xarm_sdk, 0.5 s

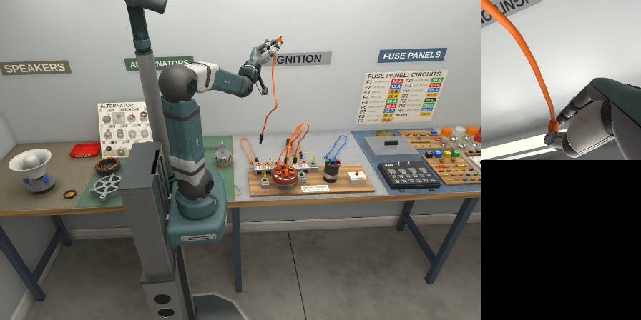R 386 408 1539, 84 19 51, -28 95 10, 3, tips 16 33 124, 16 59 125, 7 45 62. Base. Camera 147 -828 1895, 6 81 -58, 100 -9 -2
arm.set_servo_cartesian([385.7, 407.6, 1538.6, 11.4, 58.7, 26.2])
arm.set_gripper_position(31)
arm.move_thumb(16.0, 33.5, 124.2)
arm.move_index(16.1, 58.6, 125.1)
arm.move_middle(6.8, 45.3, 62.0)
base.move(0.0, 0.0, 0.0)

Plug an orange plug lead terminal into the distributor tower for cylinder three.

arm.set_servo_cartesian([385.3, 408.6, 1538.5, 11.5, 58.7, 26.2])
arm.set_gripper_position(0)
arm.move_thumb(18.4, 47.7, 119.8)
arm.move_index(18.3, 44.6, 120.1)
arm.move_middle(6.7, 45.3, 61.9)
base.move(85.1, 11.8, 16.4)
